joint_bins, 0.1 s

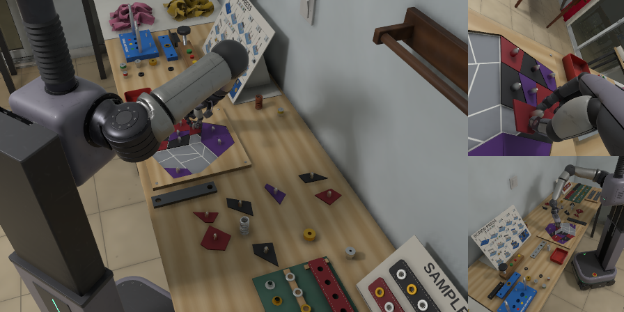R joints 106 17 33 85 1 -32 -101, 476 -1 60, 0 0 -100, -11 99 0, 2, tips 12 29 104, 13 50 105, 6 37 59, -8 35 51. Torso joints 825. Base. Camera -439 -725 1002, 62 39 -68, 52 -85 -1

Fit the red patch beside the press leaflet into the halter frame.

124 128 129 126 127 129 126 0 128 128 128 128 128 128 128 128 128 128 128 128 128 128 128 128
